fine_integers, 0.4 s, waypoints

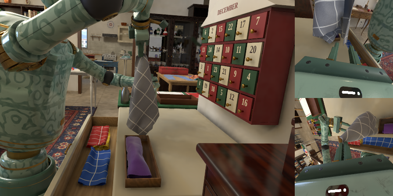R 489 -9 1112, 9 58 -81, 7 -81 -58, 4. L 503 110 878, -41 -86 -30, -90 43 0, 32. Base. Camera 414 -885 1118, 12 97 -21, 99 -11 6
48852,-877,111207,-25191,-524,-1397,351,50253,11033,87809,10410,-16548,7658,3179,0,0,0

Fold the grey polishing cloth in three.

48853,-864,111233,-25182,-523,-1393,558,48676,8114,86875,9172,-16675,7021,3180,2,0,0
